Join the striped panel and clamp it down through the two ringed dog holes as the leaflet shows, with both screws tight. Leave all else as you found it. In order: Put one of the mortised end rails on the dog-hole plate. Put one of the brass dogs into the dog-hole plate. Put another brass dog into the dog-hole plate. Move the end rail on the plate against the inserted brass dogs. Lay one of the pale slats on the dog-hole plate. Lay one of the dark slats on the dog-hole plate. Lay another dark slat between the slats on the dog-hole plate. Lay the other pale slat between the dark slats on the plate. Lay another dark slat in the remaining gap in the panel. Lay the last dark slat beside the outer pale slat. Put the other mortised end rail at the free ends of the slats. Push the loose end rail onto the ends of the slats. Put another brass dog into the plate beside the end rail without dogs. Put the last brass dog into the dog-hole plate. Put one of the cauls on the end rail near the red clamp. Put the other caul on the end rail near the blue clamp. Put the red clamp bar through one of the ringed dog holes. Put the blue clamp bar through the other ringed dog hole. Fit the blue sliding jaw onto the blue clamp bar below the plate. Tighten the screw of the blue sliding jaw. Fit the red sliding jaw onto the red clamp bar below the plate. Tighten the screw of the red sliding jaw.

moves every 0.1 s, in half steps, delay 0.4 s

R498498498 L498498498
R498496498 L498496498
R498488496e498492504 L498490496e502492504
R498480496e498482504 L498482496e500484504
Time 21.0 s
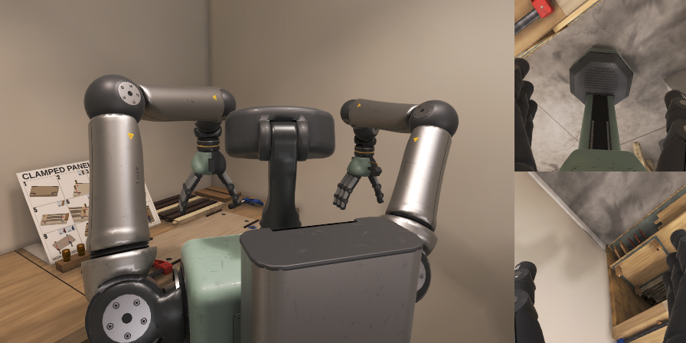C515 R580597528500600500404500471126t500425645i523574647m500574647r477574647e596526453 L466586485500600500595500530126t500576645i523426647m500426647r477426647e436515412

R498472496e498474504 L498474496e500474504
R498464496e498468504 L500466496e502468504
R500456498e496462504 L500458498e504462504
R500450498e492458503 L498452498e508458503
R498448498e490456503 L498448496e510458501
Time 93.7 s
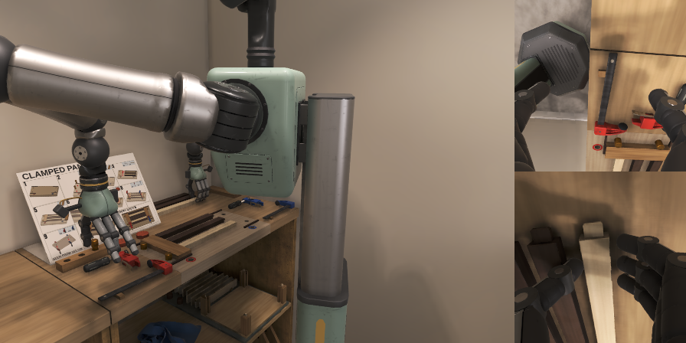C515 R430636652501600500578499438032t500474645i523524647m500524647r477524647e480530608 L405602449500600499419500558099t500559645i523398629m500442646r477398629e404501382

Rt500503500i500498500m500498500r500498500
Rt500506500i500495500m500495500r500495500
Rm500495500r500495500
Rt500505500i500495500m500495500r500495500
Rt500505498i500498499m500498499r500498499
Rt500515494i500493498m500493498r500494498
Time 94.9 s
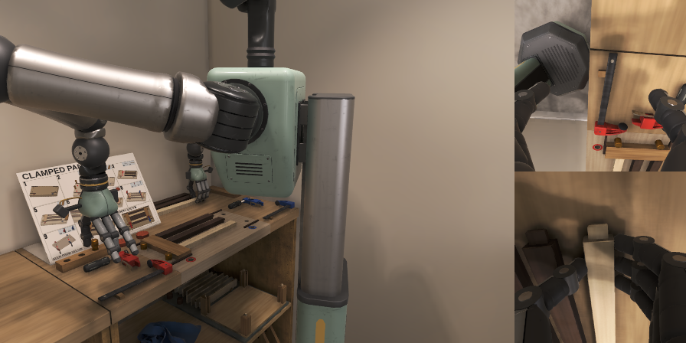C515 R431637651501600500578499438023t500480645i523521647m500520647r477520647e481530609 L405602449500600499419500558099t500559645i523398629m500442646r477398629e404501382

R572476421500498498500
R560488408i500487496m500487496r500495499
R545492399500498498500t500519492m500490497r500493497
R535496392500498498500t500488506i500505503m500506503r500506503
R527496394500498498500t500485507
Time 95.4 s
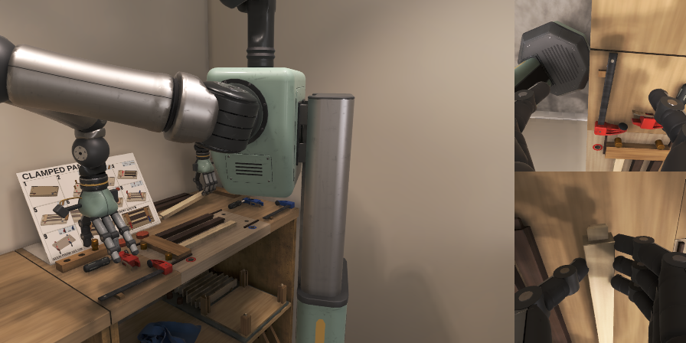C515 R442624641501600502579500439022t500480644i523521647m500520646r477516645e503523613 L406602449500600499419500558099t500559645i523398629m500442646r477398629e404501382

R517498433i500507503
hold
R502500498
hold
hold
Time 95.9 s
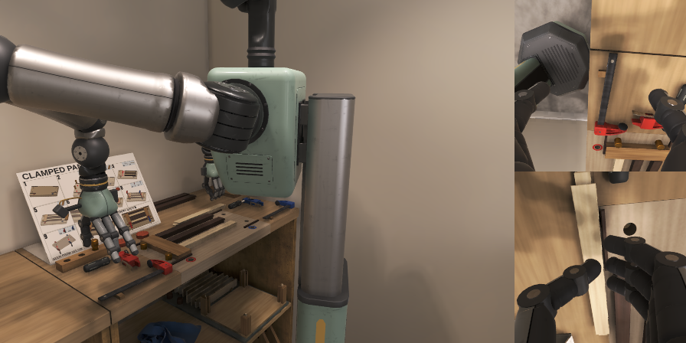C515 R454622615503600504580500440008t500488643i523514646m500515646r477515646e519523613 L405602449500600499419500558099t500559645i523398629m500442646r477398629e404501382

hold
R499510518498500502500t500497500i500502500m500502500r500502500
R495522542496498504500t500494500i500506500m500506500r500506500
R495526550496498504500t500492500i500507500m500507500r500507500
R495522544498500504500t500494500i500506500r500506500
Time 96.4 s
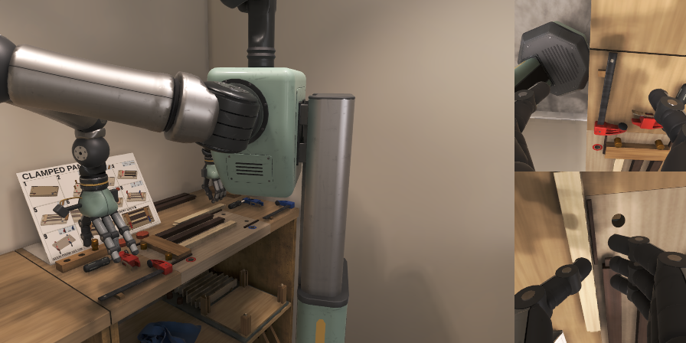C515 R454623612503600503580499440017t500482645i523517647m500517647r477517647e519523613 L405602449500600499419500558099t500559645i523398629m500442646r477398629e404501382

R496512524
R500502506500500502500
hold
R504496496
R502500496
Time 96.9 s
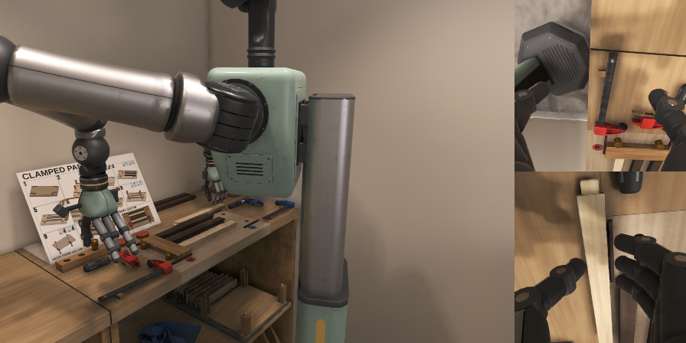C515 R453629623501600500580499440031t500475645i523524647m500523647r477524647e517524613 L405602449500600499419500558099t500559645i523398629m500442646r477398629e404501382

R502516496
R504532496
R504530496
R502522496500498500500
R500512496
